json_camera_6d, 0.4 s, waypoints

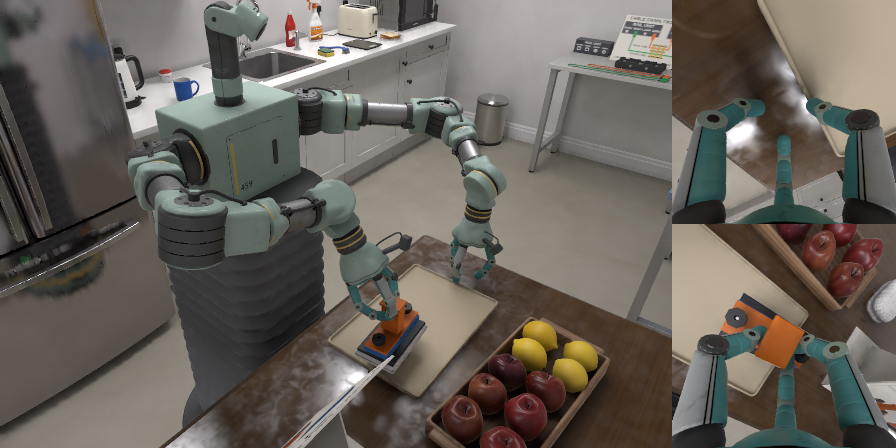R 102 169 954, 47 85 23, -51 48 -71, 18, tips 0 -29 147, 6 9 142, -7 9 142. L 318 118 1236, -8 89 46, -64 31 -70, 53, tips 0 37 147, 29 -17 146, -29 -17 146. Base. Camera 798, -1 -84 -55
{"right": {"position": [0.102, 0.169, 0.954], "rotation": [0.721, -0.212, -0.659, -0.513, 0.476, -0.714], "gripper": 0.018, "thumb": [0.000, -0.029, 0.147], "index": [0.006, 0.009, 0.142], "middle": [-0.007, 0.009, 0.142]}, "left": {"position": [0.318, 0.118, 1.236], "rotation": [0.763, 0.348, -0.544, -0.641, 0.306, -0.703], "gripper": 0.053, "thumb": [0.000, 0.037, 0.147], "index": [0.029, -0.017, 0.146], "middle": [-0.029, -0.017, 0.146]}, "base": [0.000, 0.000, 0.000]}

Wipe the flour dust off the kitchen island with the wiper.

{"right": {"position": [0.102, 0.168, 0.953], "rotation": [0.721, -0.212, -0.660, -0.513, 0.477, -0.714], "gripper": 0.003, "thumb": [0.000, 0.005, 0.129], "index": [0.005, -0.014, 0.134], "middle": [-0.005, -0.014, 0.134]}, "left": {"position": [0.370, 0.085, 1.286], "rotation": [0.765, 0.348, -0.542, -0.640, 0.314, -0.701], "gripper": 0.036, "thumb": [0.000, 0.026, 0.145], "index": [0.028, -0.017, 0.147], "middle": [-0.029, -0.016, 0.146]}, "base": [0.000, 0.000, 0.000]}
